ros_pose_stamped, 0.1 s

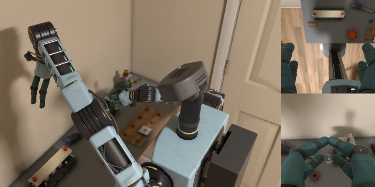R 545 -292 172, 86 -2 -50, -3 -100 0, 0, tips 19 -6 131, 19 7 131, -19 16 130, -19 -16 130. L 505 119 514, 0 0 -100, 0 -100 0, 112, tips 19 66 131, 19 -66 131, -19 -66 131, -19 66 131. Base. Camera -214 786 1302, 38 -67 -64, -86 -51 3
right_pose: {position: {x: 0.5447, y: -0.2918, z: 0.1718}, orientation: {x: 0.867, y: -0.012, z: 0.498, w: 0.005}}
right_gripper: {position: 0.0000}
right_thumb: {thumb_x: 0.0186, thumb_y: -0.0057, thumb_z: 0.1309}
right_index: {index_x: 0.0186, index_y: 0.0072, index_z: 0.1308}
right_middle: {middle_x: -0.0186, middle_y: 0.0157, middle_z: 0.1304}
right_ring: {ring_x: -0.0186, ring_y: -0.0161, ring_z: 0.1303}
left_pose: {position: {x: 0.5054, y: 0.1185, z: 0.5137}, orientation: {x: -1.000, y: 0.000, z: 0.000, w: 0.000}}
left_gripper: {position: 0.1117}
left_thumb: {thumb_x: 0.0186, thumb_y: 0.0661, thumb_z: 0.1310}
left_index: {index_x: 0.0186, index_y: -0.0661, index_z: 0.1310}
left_middle: {middle_x: -0.0186, middle_y: -0.0661, middle_z: 0.1310}
left_ring: {ring_x: -0.0186, ring_y: 0.0661, ring_z: 0.1310}
base: {forward: 0.0000, left: 0.0000, turn_left: 0.000}

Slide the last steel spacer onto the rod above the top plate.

right_pose: {position: {x: 0.5666, y: -0.3391, z: 0.1908}, orientation: {x: 0.866, y: -0.013, z: 0.499, w: 0.007}}
right_thumb: {thumb_x: 0.0186, thumb_y: -0.0032, thumb_z: 0.1300}
right_index: {index_x: 0.0186, index_y: 0.0032, index_z: 0.1291}
right_middle: {middle_x: -0.0186, middle_y: 0.0115, middle_z: 0.1293}
right_ring: {ring_x: -0.0186, ring_y: -0.0123, ring_z: 0.1293}
base: {forward: 0.0001, left: 0.0000, turn_left: 0.000}
